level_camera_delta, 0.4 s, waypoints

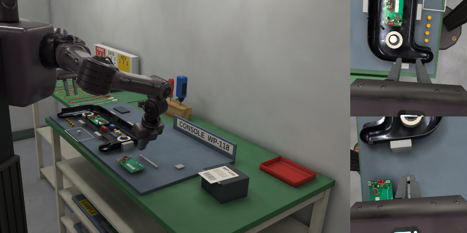R -103 598 1293, -26 90 34, 80 0 60, 6. L -489 534 1750, 21 94 -27, -80 0 -60, 30. Base. Camera 664, 1 34 94, 100 -4 0

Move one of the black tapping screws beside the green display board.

R504513495500500499494 L500500500 B500500500
